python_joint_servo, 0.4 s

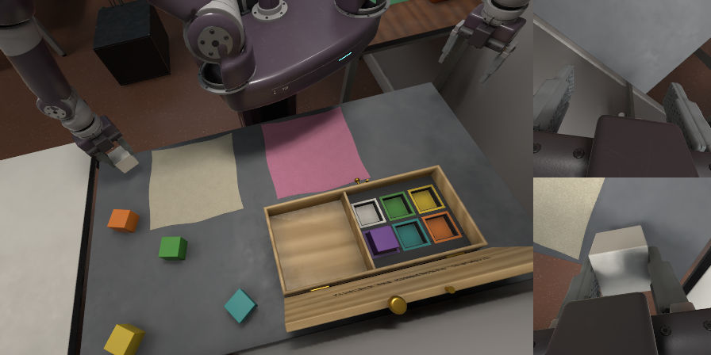R joints 112 35 32 95 1 17 -123, -78 -529 871, 0 0 -100, 17 -99 0, 50. L joints 29 11 28 122 -1 20 -109, 302 324 978, 0 0 -100, -99 -16 0, 94. Torso joints 762. Base. Camera 530 -333 1475, -44 17 -88, 53 84 -10
right.servo_j([1.960, 0.616, 0.564, 1.657, 0.016, 0.302, -2.147])
right.gripper.move(0.050)
left.servo_j([0.510, 0.187, 0.481, 2.131, -0.010, 0.342, -1.906])
left.gripper.move(0.094)
torso.move(0.762)
base.move(0.000, 0.000, 0.000)

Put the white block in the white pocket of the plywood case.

right.servo_j([1.788, 0.416, 0.571, 1.831, 0.003, 0.331, -1.914])
right.gripper.move(0.040)
left.servo_j([0.510, 0.186, 0.481, 2.132, -0.009, 0.343, -1.908])
